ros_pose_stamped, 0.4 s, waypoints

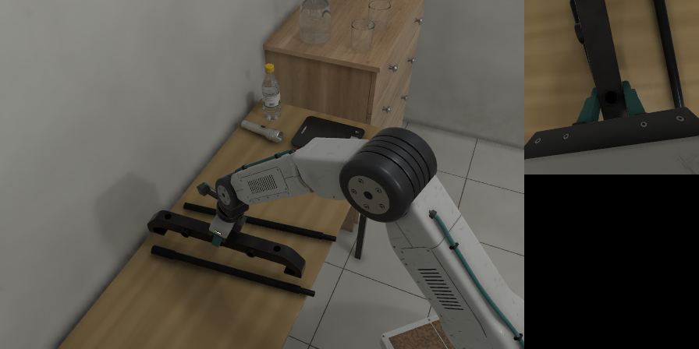R 616 -629 109, 26 -22 -94, -65 -76 0, 36. Camera 680 130 1079, -17 -68 -71, -95 31 -7
pose: {position: {x: 0.6157, y: -0.6289, z: 0.1093}, orientation: {x: 0.925, y: -0.339, z: 0.161, w: 0.060}}
gripper: {position: 0.0357}

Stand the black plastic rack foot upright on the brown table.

pose: {position: {x: 0.6935, y: -0.5490, z: 0.1047}, orientation: {x: 0.930, y: -0.325, z: 0.162, w: 0.058}}
gripper: {position: 0.0255}
